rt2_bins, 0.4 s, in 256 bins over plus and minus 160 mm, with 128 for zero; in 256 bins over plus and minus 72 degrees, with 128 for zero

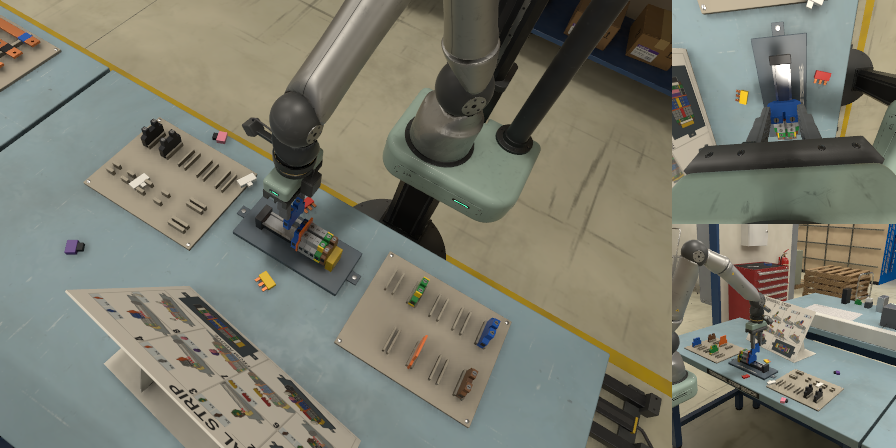R 429 -155 131, 0 0 -100, -100 0 0, 37. Base. Camera 816 75 840, -48 -17 -86, -51 85 12

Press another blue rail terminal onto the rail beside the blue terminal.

0 128 126 112 128 128 128 192 128 128 128
